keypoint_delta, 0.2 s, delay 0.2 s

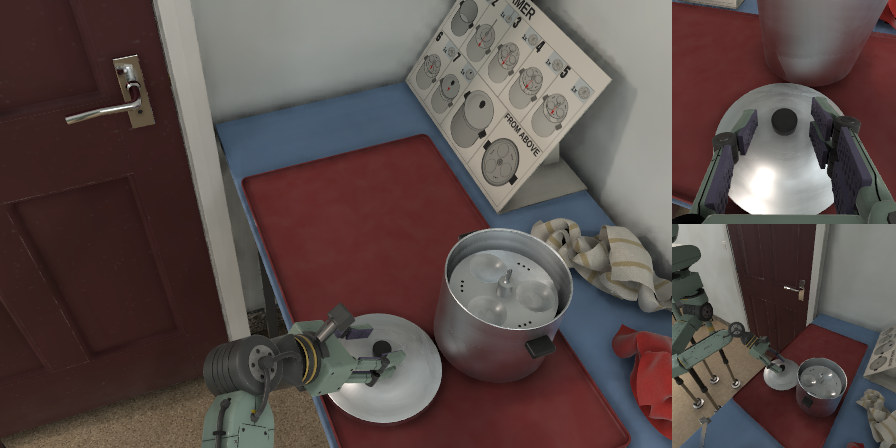R 55 837 496, 66 59 46, 57 0 -82, 53. Camera 914, 0 75 66, 100 0 0

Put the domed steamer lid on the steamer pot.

R500507500531501457470501543
